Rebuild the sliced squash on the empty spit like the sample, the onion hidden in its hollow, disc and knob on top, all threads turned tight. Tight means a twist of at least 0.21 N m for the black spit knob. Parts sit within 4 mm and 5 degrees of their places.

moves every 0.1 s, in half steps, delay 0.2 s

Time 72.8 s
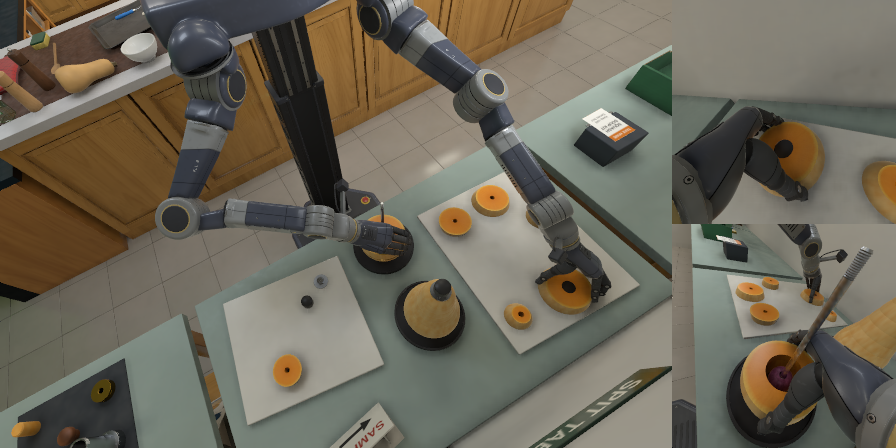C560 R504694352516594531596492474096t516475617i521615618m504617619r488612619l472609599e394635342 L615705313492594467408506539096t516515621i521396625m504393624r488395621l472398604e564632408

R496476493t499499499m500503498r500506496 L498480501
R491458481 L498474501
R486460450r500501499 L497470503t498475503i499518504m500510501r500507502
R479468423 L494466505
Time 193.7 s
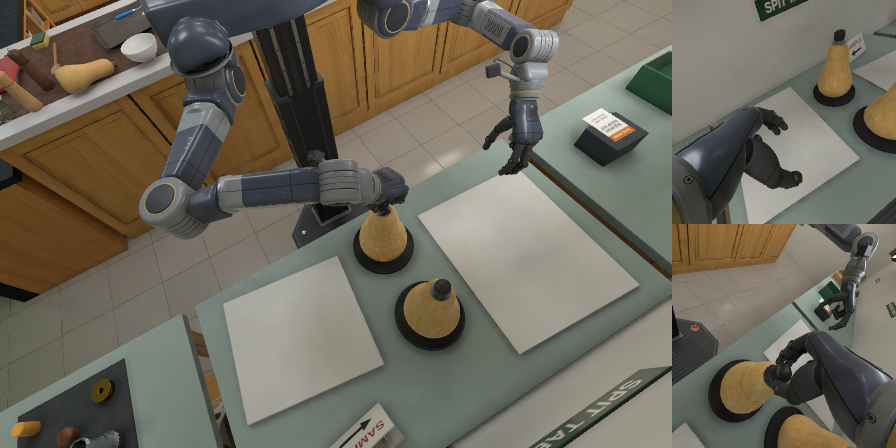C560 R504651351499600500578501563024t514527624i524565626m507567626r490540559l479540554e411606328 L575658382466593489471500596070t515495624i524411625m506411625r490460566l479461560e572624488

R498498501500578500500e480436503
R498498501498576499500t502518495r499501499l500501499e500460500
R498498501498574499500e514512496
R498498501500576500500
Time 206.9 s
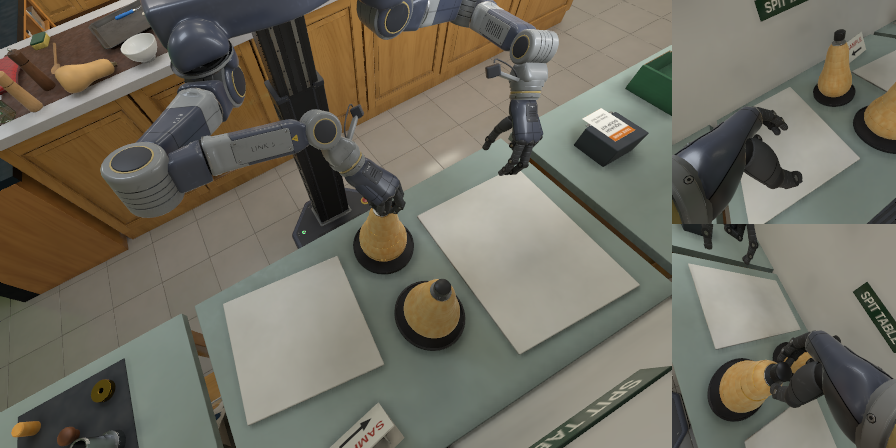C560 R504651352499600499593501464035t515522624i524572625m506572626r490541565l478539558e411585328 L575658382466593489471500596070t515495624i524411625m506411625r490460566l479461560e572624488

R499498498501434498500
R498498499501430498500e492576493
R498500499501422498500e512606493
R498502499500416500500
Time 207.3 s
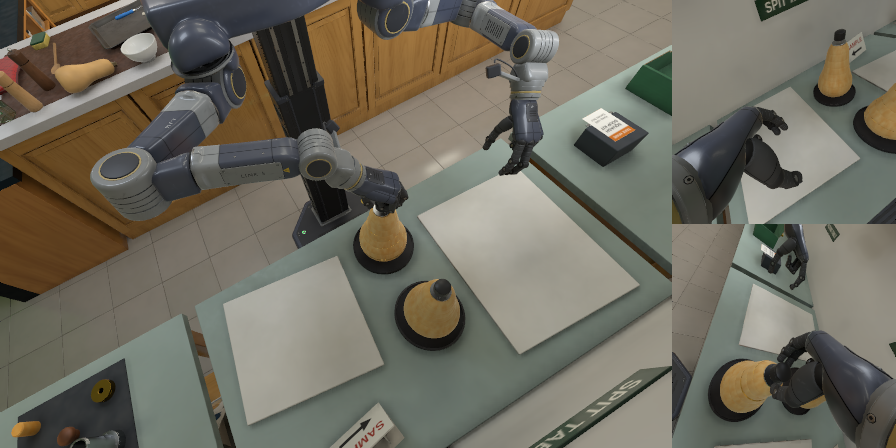C560 R504651351499600500599501515035t515522624i524572625m506572626r490540566l479539559e403588329 L576658382466593489471500596070t515495624i524411625m506411625r490460566l479461560e572624488

R498500501500410500500
R498498501498406499500
R499500502498404499500e587508497
R499500502500408500500t500505500i500496500m500494500
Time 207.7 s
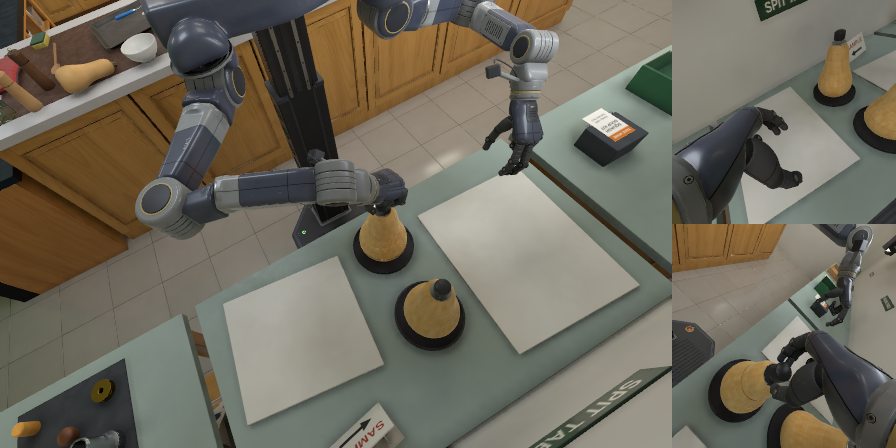C560 R504651351500600500570500572035t515522624i524572625m506572626r490540566l479539559e410606328 L575658382466593490471500596070t515495624i524411625m506411625r490460566l479461560e572624488

R498498501499424502500
R498498499498444501500t500505500i500496500m500494500e559488505
R498498499498472499500t499500500i500496500m500499499
R496500501t499501500i499500500m500498499
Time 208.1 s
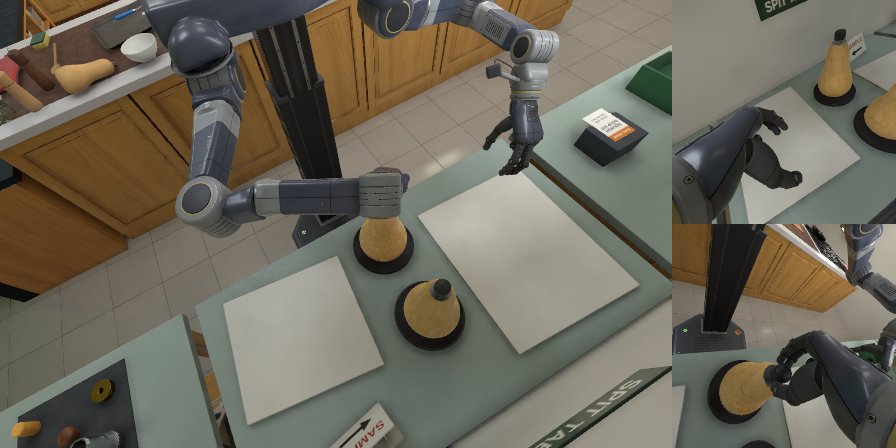C560 R504651351500600500514500599028t516525625i524569625m506567626r490540566l479539559e427607328 L576658382466593490471500596070t515495624i524411625m506411625r490460566l479461560e572624488

Rt500508498i499497499m500495498r500500499
R496500499500508500500t501515496i499495498m500492497r500500497l500500497
R496500499500528500500t502519495i499492498m500491497
R496498501500554500500t502517495r500500497e447504495
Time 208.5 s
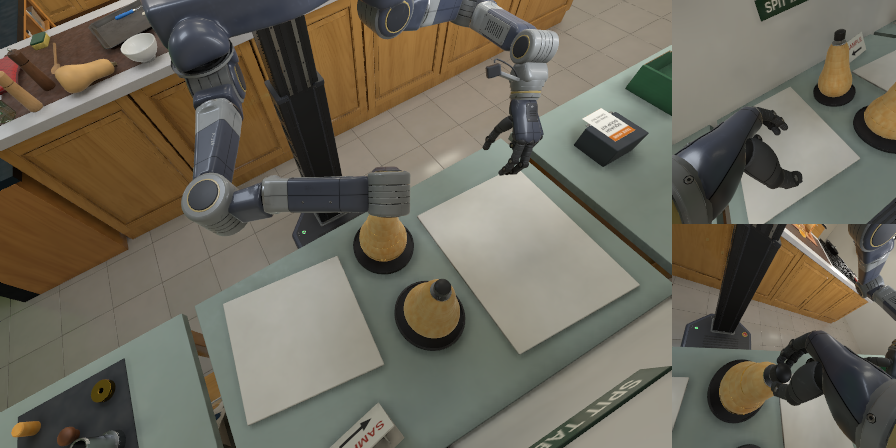C560 R504651351500600500508500600026t515526624i523568625m506567625r490540566l479539559e430606328 L576658382466593489471500596070t515495624i524411625m506411625r490460566l479461560e572624488

R496498501498576499500m500490497r500500497l501500498
R496498501498590499500r500500497l501501498e419494499
R496498501500596500500r500500497l500501498
R498498501501594498500e427476506
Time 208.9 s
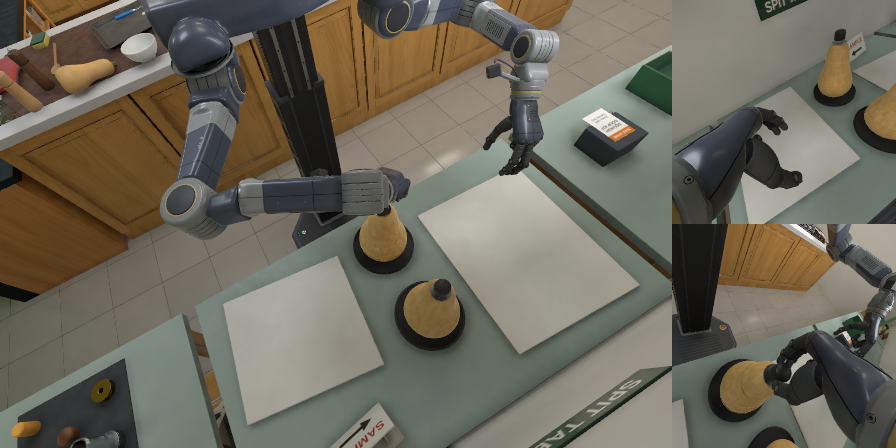C560 R504651351500600499550501586025t515527624i523567625m506567625r490540562l479540556e420607327 L576658382466593490471500596070t515495624i524411625m506411625r490460566l479461560e572624488

R498498501501588498500t503516496r500501497l500500498
R497498503501582498500e465448504
R497498503500576500500l500501498
R497498503500572500500r499501498e498454501
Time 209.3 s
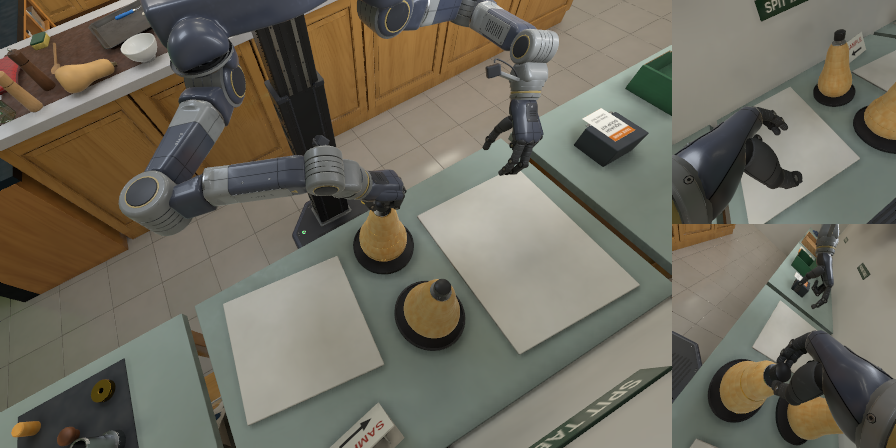C560 R504651351500600500594500535025t515527624i523567625m506566626r491541558l479540553e405602328 L576658382466593490471500596070t515495624i524411625m506411625r490460566l479461560e572624488

R497498503498572499500
R497498503498574499500e533482495
R497498503500576500500r500502499l500500499
R499500504500582500500
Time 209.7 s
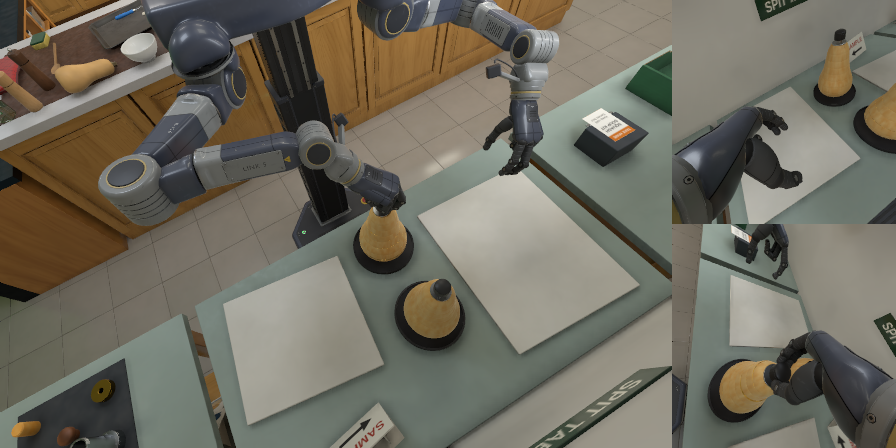C560 R504651351499600500598501480025t516527624i523568625m506566626r490542556l478541552e404592329 L576658382466593490471500596070t515495624i524411625m506411625r490460566l479461560e572624488

R499500502498590499500e593492494
R499498502498596499500
R499498502500596500500e614500511
R499498502499586502500
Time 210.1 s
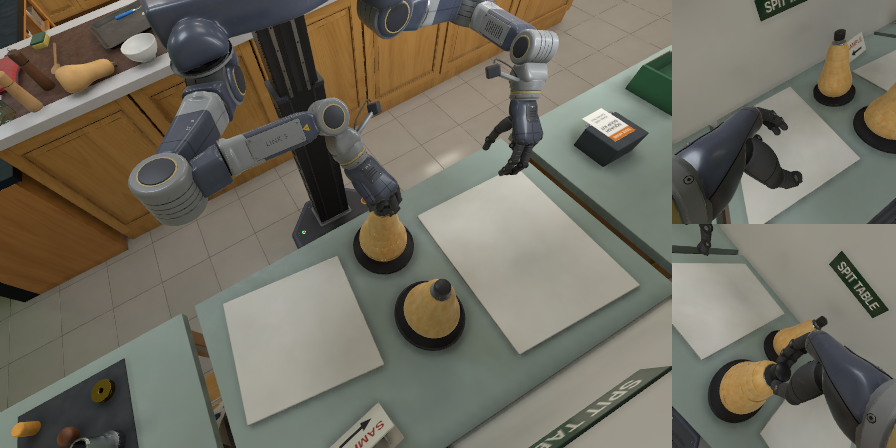C560 R504651351500600500566500425025t516527624i523567625m506566626r490543556l478541551e418591327 L575658382466593490471500596070t515495624i524411625m506411625r490460566l479461560e572624488

R499498502498570501500t501515495e584486521
R499498502498546501500t500508498i500497499m500496498e552474515
Rt501500500i500501500m500501500
R498500501500504500500t501499500i500502500m500502500
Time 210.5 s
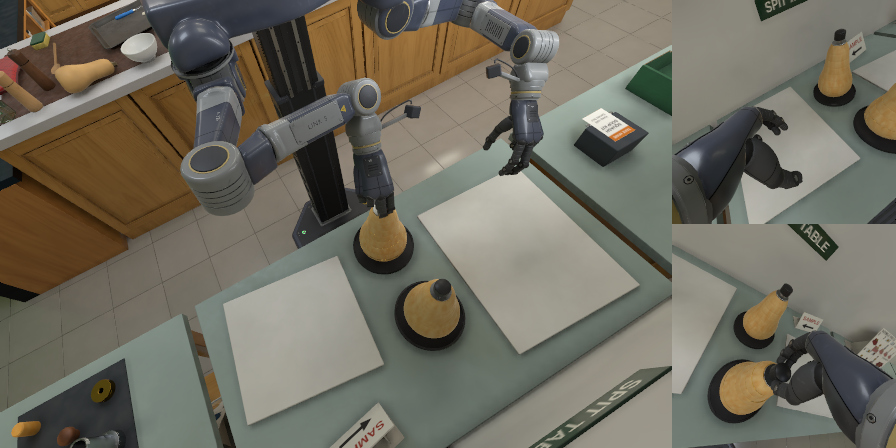C560 R504651351500600500514500401025t515527624i523567625m506566626r490543556l478541551e439590330 L576658382466593490471500596070t515495624i524411625m506411625r490460566l479461560e572624488

Rt501498500i500503500m500502500
Rt501497500i500504500m500503500
Rt501497500i500503500m500503500
Rt500497500i499500500m500503500
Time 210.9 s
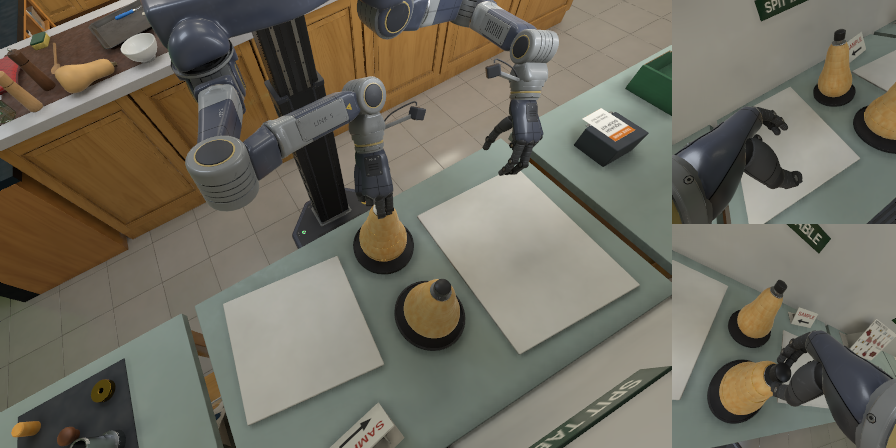C560 R504651351500600500509500400030t515524624i524570625m506569626r490543556l478541551e441588331 L575658382466593490471500596070t515495624i524411625m506411625r490460566l479461560e572624488

R498498501500484500500i500499500r500499502l500499501
R498498501500462500500t499500500r500498506l501498505
R496498501500438500500i501500500r500498504l500499504e434486484
R494498500500418500500i500501500r500498506l501499506
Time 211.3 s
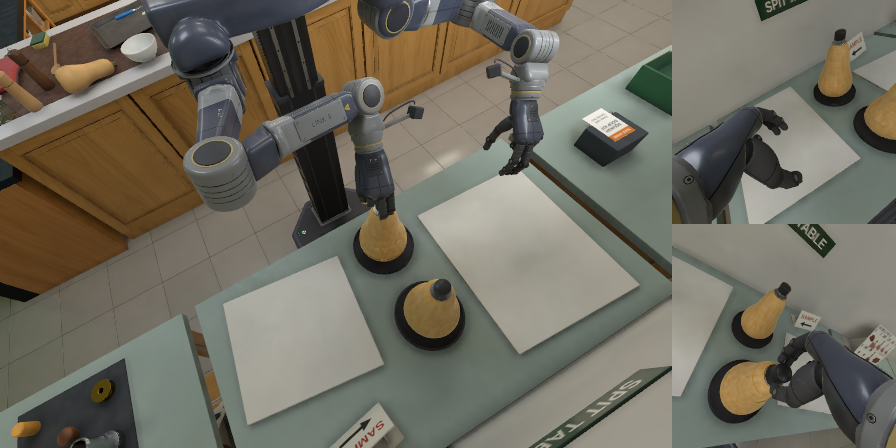C560 R505651351500600500518500402035t516521624i523571625m506572626r490542557l478541551e440588330 L576658382466593489471500596070t515495624i524411625m506411625r490460566l479461560e572624488

R494498500500408500500r500499505e393494489
R496500501501404498500l501499504
R498498501501410498500r500500502l500500502e403500503
R498498501501418498500r500500501e428482510
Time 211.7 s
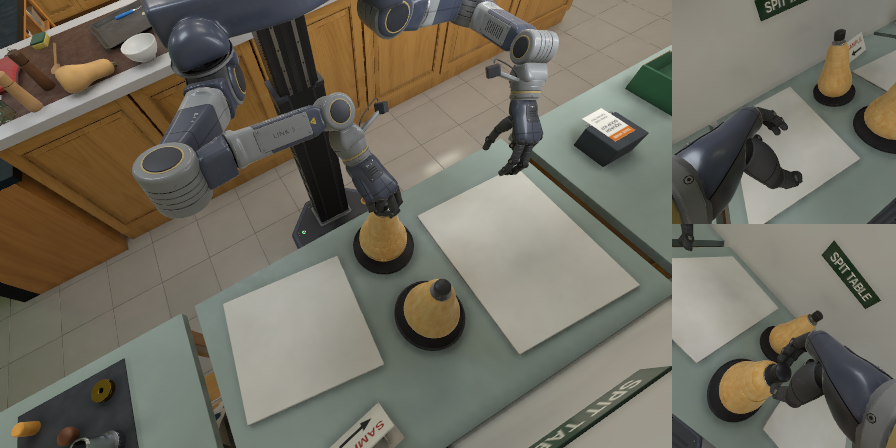C560 R504652351499600500572501431035t515522624i523572625m506572626r490540564l479539558e423586328 L575658382466593489471500596070t515495624i524411625m506411625r490460566l479461560e572624488

R498498501500426500500r500500501
R498498499501430498500
R498498499502434499500
R498498499502434499500
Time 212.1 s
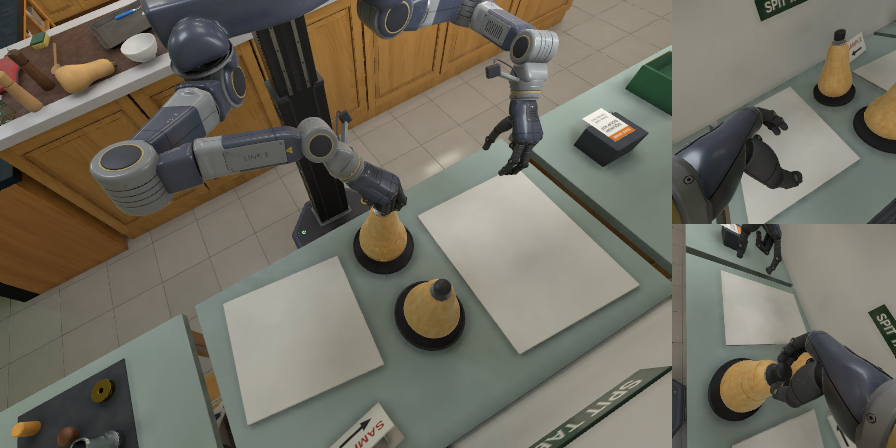C560 R504651352499600499599501485035t515522624i523572625m506572626r490540566l479539560e407584329 L576658382466593489471500596070t515495624i524411625m506411625r490460566l479461560e572624488

R498498499501426498500e506598493
R496500499500418500500
R496502501500412500500
R498500501498408499500
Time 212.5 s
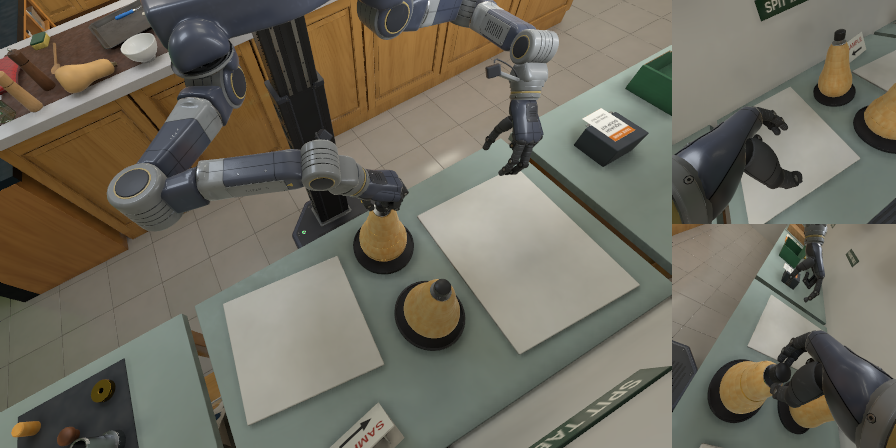C560 R504651351500600500593500538035t515522624i523572625m506572626r490540566l479539560e403597328 L576658382466593489471500596070t515495624i524411625m506411625r490460566l479461560e572624488

R499500502498404499500
R500500500500404500500t500503500i500499500m500497499e592498498
R500498500500418500500t500505500i500496500m500494499
R498498499498436501500t500505500
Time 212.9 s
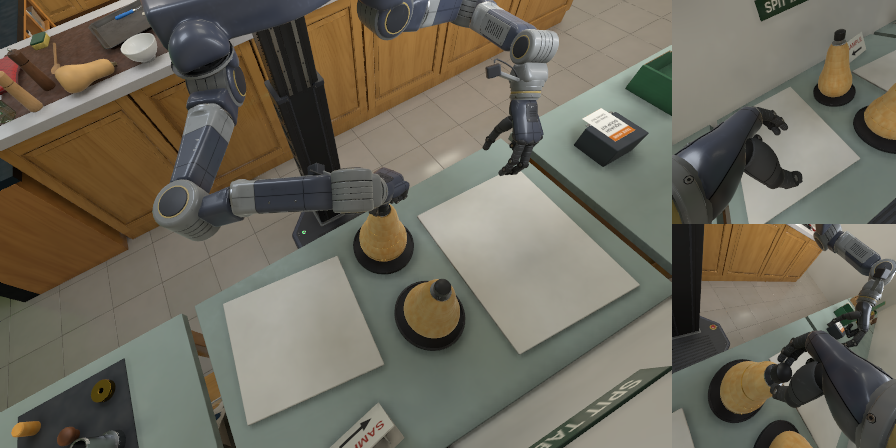C560 R504651351500600500546500589035t515522624i523572625m506572626r490540566l479539560e416608327 L576658382466593490471500596070t515495624i524411625m506411625r490460566l479461560e572624488

R496500501498460501500t500504500i500496500m500496500
Rt500499500i500496500m500501500
Ri500496500
R496500501500502500500t500504499i500500499m500498500
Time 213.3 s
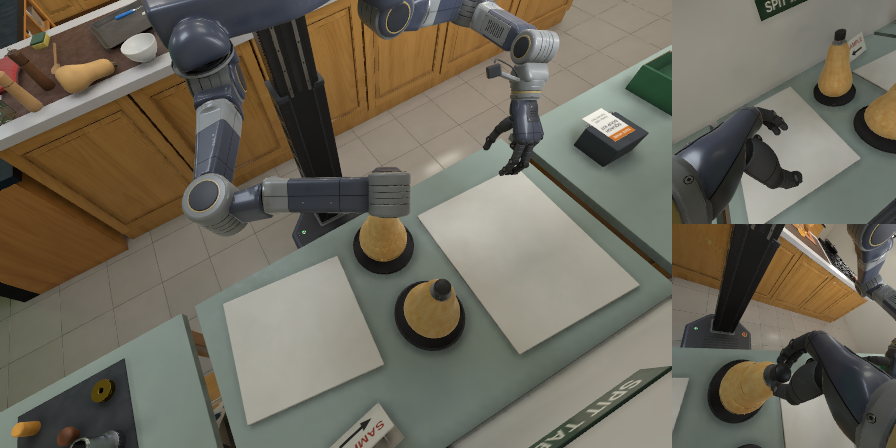C560 R504651351500600500507500600027t516526625i523568625m506568625r490540566l479539560e430607328 L576658382466593490471500596070t515495624i524411625m506411625r490460566l479461560e572624488

R498500499500520500500t500511498i500497499m500494499r500500498l500500498
R498500499500544500500t501514497i499496499m500493498r500500497l501500497e457504496
R496498501498568499500i499495499r500500497
R496498501498586499500i499494499m500493498r500500497l501501497e415500498
